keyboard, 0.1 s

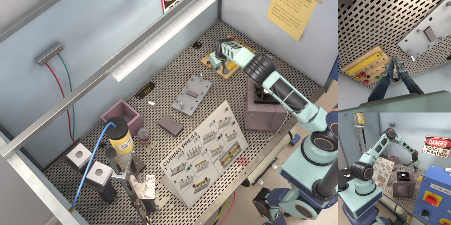R 85 1632 1218, -15 95 27, -88 0 -48, 9. Base. Camera 1746, -8 86 51, 100 9 0

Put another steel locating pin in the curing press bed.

> a10 f4 s15 q3 x9
